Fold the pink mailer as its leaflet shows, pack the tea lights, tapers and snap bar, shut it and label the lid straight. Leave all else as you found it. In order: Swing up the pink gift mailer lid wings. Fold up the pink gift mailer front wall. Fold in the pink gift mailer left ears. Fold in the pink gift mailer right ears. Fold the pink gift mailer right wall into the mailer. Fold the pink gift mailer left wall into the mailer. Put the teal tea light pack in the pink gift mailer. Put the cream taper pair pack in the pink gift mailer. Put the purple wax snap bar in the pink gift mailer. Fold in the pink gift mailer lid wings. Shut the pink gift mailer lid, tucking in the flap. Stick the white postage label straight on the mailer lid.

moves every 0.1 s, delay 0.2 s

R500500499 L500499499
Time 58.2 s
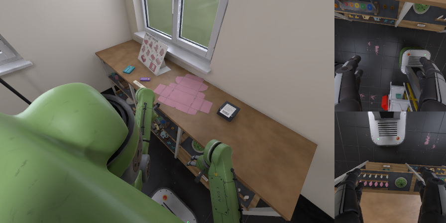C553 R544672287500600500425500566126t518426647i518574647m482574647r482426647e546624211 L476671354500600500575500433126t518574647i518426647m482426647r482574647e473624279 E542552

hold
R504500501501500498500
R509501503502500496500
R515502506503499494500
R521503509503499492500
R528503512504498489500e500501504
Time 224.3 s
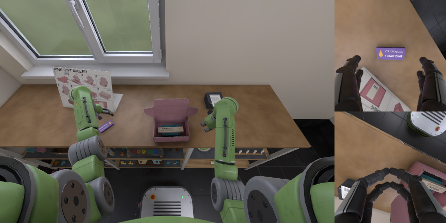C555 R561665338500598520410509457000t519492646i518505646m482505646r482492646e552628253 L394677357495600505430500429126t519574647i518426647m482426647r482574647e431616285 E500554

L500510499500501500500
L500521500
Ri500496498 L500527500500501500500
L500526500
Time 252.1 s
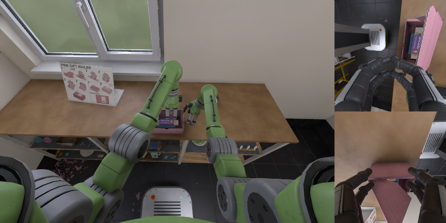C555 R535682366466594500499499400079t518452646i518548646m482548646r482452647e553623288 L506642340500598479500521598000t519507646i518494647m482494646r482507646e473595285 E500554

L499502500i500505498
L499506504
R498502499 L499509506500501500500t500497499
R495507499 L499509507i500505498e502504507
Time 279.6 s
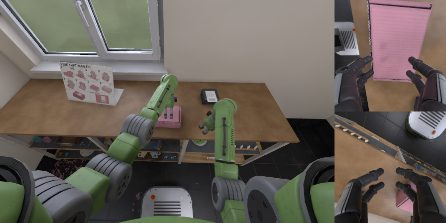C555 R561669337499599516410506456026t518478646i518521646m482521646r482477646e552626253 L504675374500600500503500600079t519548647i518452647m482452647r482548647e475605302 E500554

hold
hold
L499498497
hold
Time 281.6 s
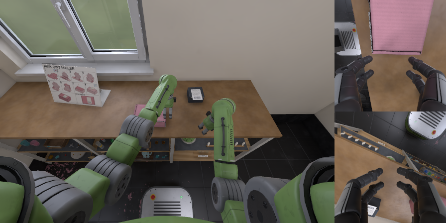C555 R560669337500599515410507456029t518477646i518522646m482523647r482477647e551625253 L502675373500600500503500600079t519548647i518452647m482452647r482548647e474605301 E500554

hold
hold
hold
hold
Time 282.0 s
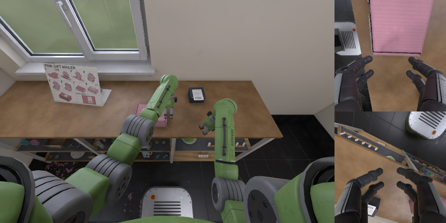C555 R561669337500599515410507456029t518477646i518522646m482523647r482477647e551626253 L504675373500600500503500600079t519548647i518452647m482452647r482548647e475605301 E500554

hold
hold
hold
hold
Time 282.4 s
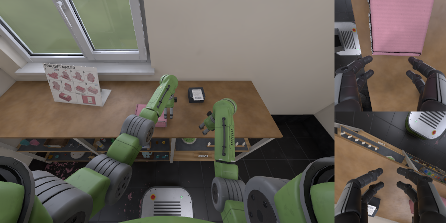C555 R561669337500599515410507456029t518477646i518522646m482523647r482477647e552626253 L504675373500600500503500600079t519548647i518452647m482452647r482548647e476605301 E500554

hold
hold
R477502508508493497500
R454505517517486495500 L499499499
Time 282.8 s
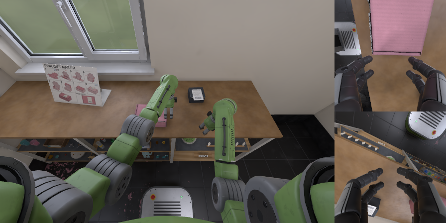C555 R561669337500599515410507456029t518477646i518522646m482523647r482477647e551626253 L504675373500600500503500600079t519548647i518452647m482452647r482548647e475605301 E500554

R442507520521482493500
R442507522522481493500
R446509526523481493500
R453511533524481492500
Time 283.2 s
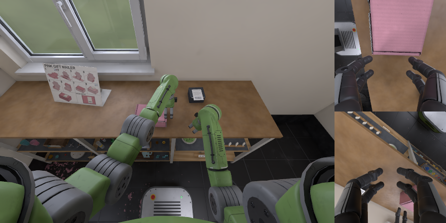C555 R544671344503593536421524444029t518477646i518523646m482523647r482477647e550630248 L504675373500600500503500600079t519548647i518452647m482452647r482548647e476605301 E500554

R467514542525482490500
R482516550525483488500
R497517554525484487500
R510517553525485485500
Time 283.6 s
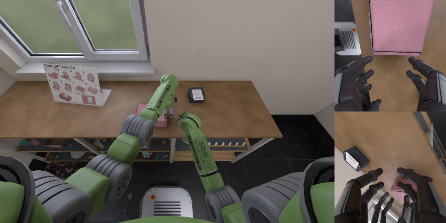C555 R528676361501577564442553438030t518477646i518523646m482523647r482477647e549637246 L504675373500600500503500600079t519548647i518452647m482452647r482548647e475605302 E500554

R526515545525487484500
R538512536524490483500
R540508525520493486500
R534506517516495489500
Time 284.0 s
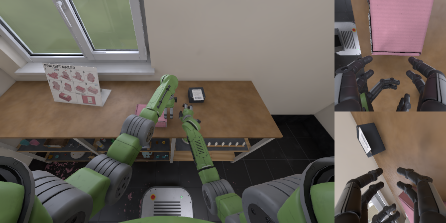C555 R534683382500552586468581451030t518477646i518523646m482523647r482477647e548641252 L504675373500600500503500600079t519548647i518452647m482452647r482548647e476605301 E500554

R530505514513496490500
R532505514513496490500
R539505518516496488500
R544507520517494487500
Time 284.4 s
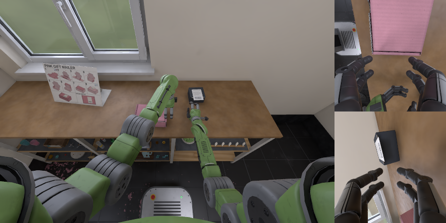C555 R547685391499532595485594468030t518477646i518523646m482523647r482477647e550643256 L504675373500600500503500600079t519548647i518452647m482452647r482548647e475605301 E500554

R531506514513492489500
R513504505506495495500
hold
hold
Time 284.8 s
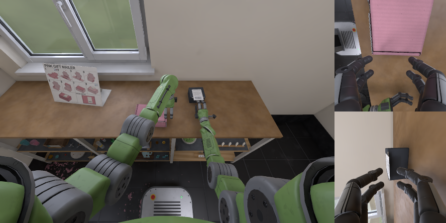C555 R561687397497514599501599486030t518477646i518523646m482523647r482477647e554638268 L504675373500600500503500600079t519548647i518452647m482452647r482548647e475605301 E500554

hold
hold
hold
R500498499
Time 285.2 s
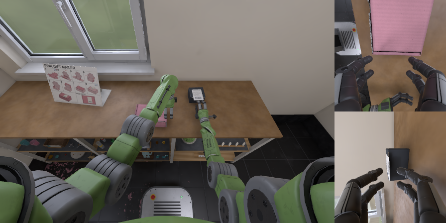C555 R562687397497514599501599486030t518477646i518523646m482523647r482477647e554639269 L504675373500600500503500600079t519548647i518452647m482452647r482548647e475605301 E500554

hold
R499498499
hold
hold
R499499507
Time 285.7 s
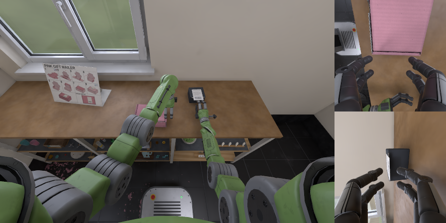C555 R561687397497514599501599486030t518477646i518523646m482523647r482477647e554639268 L504675373500600500503500600079t519548647i518452647m482452647r482548647e475605301 E500554

R499499516
R499498521
R498499520
R498498520
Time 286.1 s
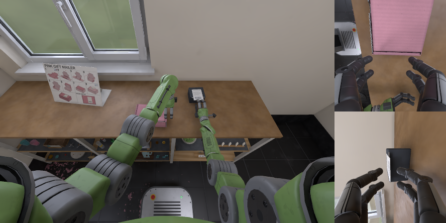C555 R561687401497514599501599486030t518477646i518523646m482523647r482477647e555638273 L504675373500600500503500600079t519548647i518452647m482452647r482548647e475605302 E500554

R499498518
R499498511
L499499498
hold
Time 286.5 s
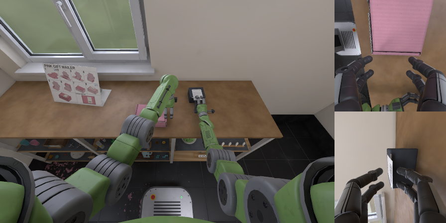C555 R561686409497514599501599487030t518477646i518523646m482523647r482477647e555635282 L504675373500600500503500600079t519548647i518452647m482452647r482548647e475605301 E500554

hold
Rt500502500i500497500m500497500r500503500
Rt500504500i500495500m500495500r500506500
Rt500504500m500495500
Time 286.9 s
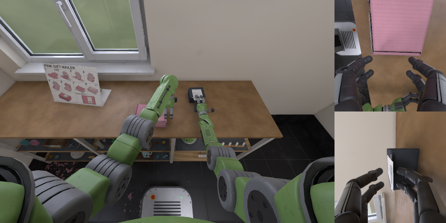C555 R561687410497514599501599486030t518477646i518523646m482523647r482477647e555634284 L504675373500600500503500600079t519548647i518452647m482452647r482548647e475605301 E500554

Rt500504500i500495500m500495500r500506500
Rt500504500i500495500m500495500r500506500
Rt500504500i500495500m500495500r500506500
Rt500504500i500495500m500495500r500506500
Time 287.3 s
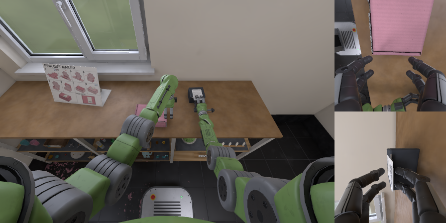C555 R561687410497514599501599486020t518481646i518518647m482518647r482483647e555634284 L504675373500600500503500600079t519548647i518452647m482452647r482548647e475605301 E500554

Rt500504500i500495500m500495500r500506500
Rt500504500i500495500m500495500r500506499
Rt500504500i500495500m500495500r500506499
Rt500504500i500495500m500495500r500504500
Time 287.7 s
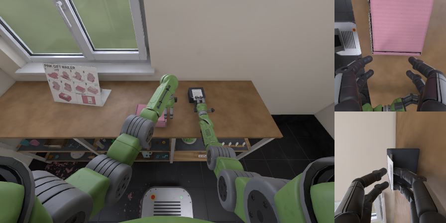C555 R561687410497514599501599486009t518486646i518512647m482512647r482490647e555634284 L504675373500600500503500600079t519548647i518452647m482452647r482548647e475605301 E500554

Rt500504500i500495500m500495500
Rt500504501i500499500m500499500r500500499
Rt500504500r500500499
Rt500504498i500490496m500490496r500510496
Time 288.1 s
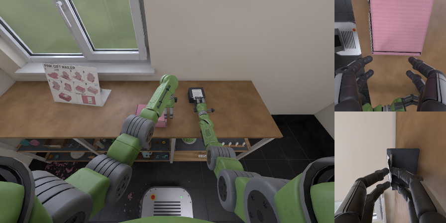C555 R561687410497514599501599486000t518492646i518507647m482507647r482493647e555634284 L504675373500600500503500600079t519548647i518452647m482452647r482548647e475605301 E500554

Rt500512492i500476487m500476487r500524488
Rt500521487i500465477m500465477r500535478
R499496497t500523485i500465475m500465475r500536475 L497499499t500497500i500503500m500503500r500498500
R499483491t500522486i500466476m500466476 L486497502t500491500i500509500m500508500r500493500
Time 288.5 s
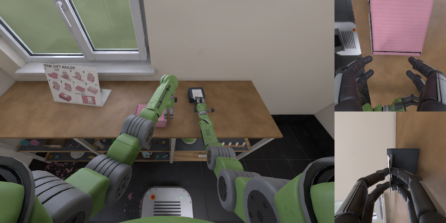C555 R561687410497514599501599486000t518494646i518505647m482506647r482494647e555634284 L504675373500600500503500600079t519548647i518452647m482452647r482548647e475605301 E500554

R498469483r500535476 L473496505t500488500i500512500m500512500r500489500
R493462476i500467477 L466495506t500489500i500512500m500512500r500489500
R485466472 L465495506t500489500i500512500m500512500r500488500
R475479475500500500500 L467495507t500488500i500512500m500512500r500488500
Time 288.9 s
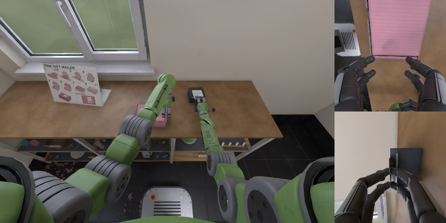C555 R560681407497515599501599486000t518494645i518504646m482505646r482495646e554635276 L499675374500600500503500600064t518540647i518460647m482459647r482542647e472605301 E500554

R467491482 L470496507t500488500i500512500m500512500r500487500
R464498486500501500500 L472497507t500488500i500512500m500512500r500487500
R465499487499501500500 L474497507i500512500m500512500r500487500
R465497486 L475497506500499500500t500494498i500509497m500509497r500490497
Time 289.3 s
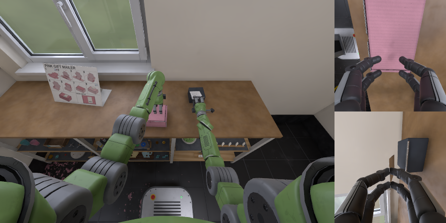C555 R552671398498515599501599485000t518494645i518504646m482505646r482495646e551637263 L486673378501600500503500600035t518525647i518474647m482474647r482527647e467605303 E500554

R463497485 L472496506t500498500i500502500m500502500r500497500
R459498483500500500500 L469495506t500498499i500503499m500503499r500496498
R456498482499501500500 L466494507t500489496i500516494m500516494r500483493
R456499482 L466495507t500499501i500500501m500500501r500500501
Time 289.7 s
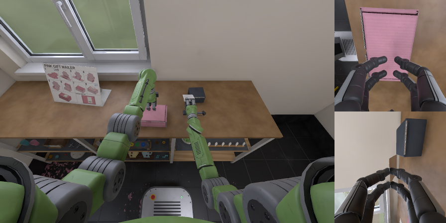C555 R537671392499516599501599484000t518494645i518504646m482505646r482495646e549647255 L475672380501600499503501600014t518516646i518485645m482485645r482515646e462605304 E500554

R456499483 L467496507t500497499i500504499m500504499r500496499
R456499484499500501500 L468496508t500505502i500492503m500494503r500508503
R456499484 L467496508501499501500i500495502m500496502r500505502
R457499483499501500500 L469495507
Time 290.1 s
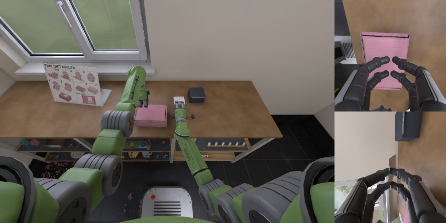C555 R519671385500517599501599483000t518494645i518504646m482505646r482495646e547648252 L461670384501600499502501600005t518512645i518490645m482490645r482509645e456603307 E500554

R457499482 L481496503
R456499482499500500500
R457499483499500500500 L500499499
R457498484498501500500
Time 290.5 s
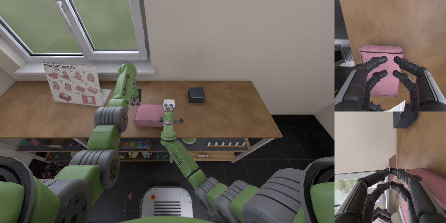C555 R501671379501518598500598482000t518494645i518504646m482505646r482495646e543647253 L449669387501600500502500600013t518515646i518486647m482486647r482514647e451601310 E500554

R457499483
R460499484
R474499489
hold
